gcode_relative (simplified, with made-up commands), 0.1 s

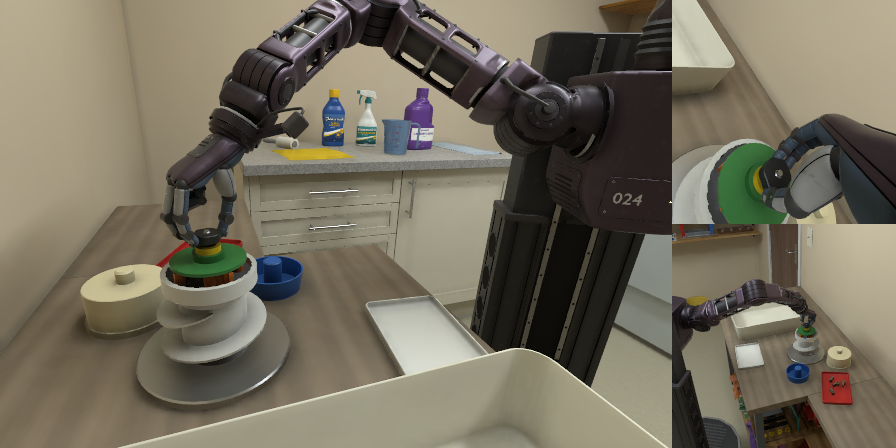R 313 -588 979, -1 0 -100, 79 -61 0, 25, tips 12 20 104, 20 58 105, 6 57 105, -8 34 50, -18 33 45. Base. Camera 680 -365 1139, -93 -16 -34, -18 98 4

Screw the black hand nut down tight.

G91 G1 X1.2 Y0.9 Z-1.1 A-0.1 B0.0 C-7.2 S10.6
